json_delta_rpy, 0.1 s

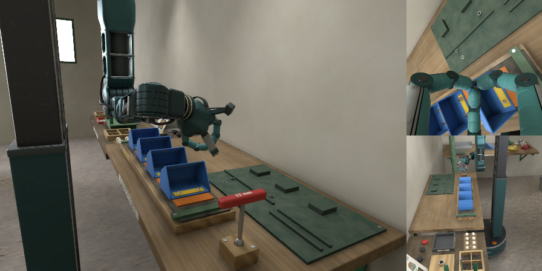R 286 -166 1028, 56 23 -80, -74 -31 -60, 10, tips 0 -13 136, 12 7 136, -11 7 136. Base. Camera -31 -761 1242, 43 87 -26, 90 -43 4

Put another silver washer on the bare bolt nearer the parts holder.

{"arm": {"position": {"x": -0.5, "y": -0.2, "z": -0.1}, "grip": 0.04}, "base": {"forward": -0.3, "left": 0.0, "turn_left": 1.1}}
